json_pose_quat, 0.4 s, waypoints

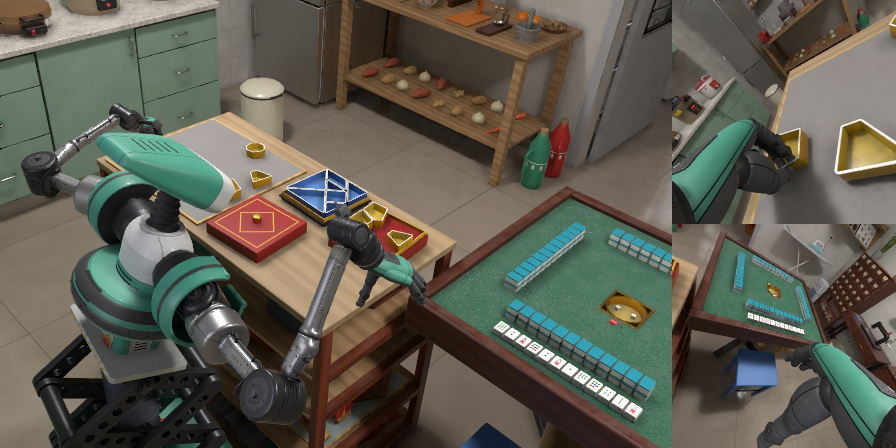R 393 -458 259, 1 1 -100, 94 -33 0, 96, tips 15 -12 123, 21 106 124, 4 106 125, -13 107 122, -28 104 102. L 368 719 38, 14 11 -98, -77 -62 -17, 0, tips 15 -40 124, 24 -53 125, 6 -54 125, -10 -40 65, -21 -39 59. Base. Camera -345 -1223 1194, 49 64 -58, 82 -57 6
{"right": {"position": [0.393, -0.458, 0.259], "rotation": [0.002, -0.815, -0.580, -0.006], "gripper": 0.096, "thumb": [0.015, -0.012, 0.123], "index": [0.021, 0.106, 0.124], "middle": [0.004, 0.106, 0.125], "ring": [-0.013, 0.107, 0.122], "little": [-0.028, 0.104, 0.102]}, "left": {"position": [0.368, 0.719, 0.038], "rotation": [0.077, -0.899, 0.430, -0.039], "gripper": 0.000, "thumb": [0.015, -0.040, 0.124], "index": [0.024, -0.053, 0.125], "middle": [0.006, -0.054, 0.125], "ring": [-0.010, -0.040, 0.065], "little": [-0.021, -0.039, 0.059]}, "base": [0.000, 0.000, 0.000]}

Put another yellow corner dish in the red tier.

{"right": {"position": [0.394, -0.457, 0.259]}, "left": {"position": [0.368, 0.717, 0.058], "rotation": [0.079, -0.898, 0.430, -0.038], "thumb": [0.017, -0.054, 0.119], "index": [0.022, -0.047, 0.123], "middle": [0.006, -0.048, 0.122], "ring": [-0.010, -0.040, 0.061], "little": [-0.020, -0.040, 0.054]}}
